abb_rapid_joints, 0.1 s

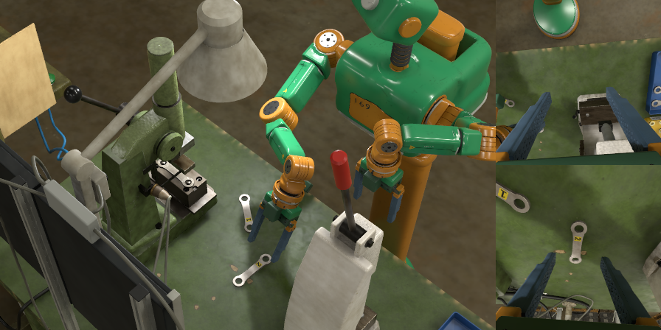R joints 72 -1 -62 69 37 -95 59, 501 -1 971, 45 -2 -89, 5 100 0, 65. L joints 145 37 -120 94 132 -96 47, 337 168 1133, 0 0 -100, 0 100 0, 80. Torso joints 823. Camera 1261 683 2582, -44 -43 -79, -69 73 -1
T_ROB_R: MoveAbsJ [71.9,-1.1,-61.6,68.5,37.3,-94.6,58.6], vmax, fine, tool0;
T_ROB_R: g_MoveTo 65.0;
T_ROB_L: MoveAbsJ [145.4,37.5,-120.2,94.1,131.5,-95.8,47.1], vmax, fine, tool0;
T_ROB_L: g_MoveTo 80.0;
Set_torso [823.3];

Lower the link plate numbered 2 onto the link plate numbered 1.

T_ROB_R: MoveAbsJ [72.0,-1.3,-62.0,67.8,36.7,-94.0,58.9], vmax, fine, tool0;
T_ROB_L: MoveAbsJ [145.4,37.5,-120.2,94.0,131.6,-95.8,47.1], vmax, fine, tool0;
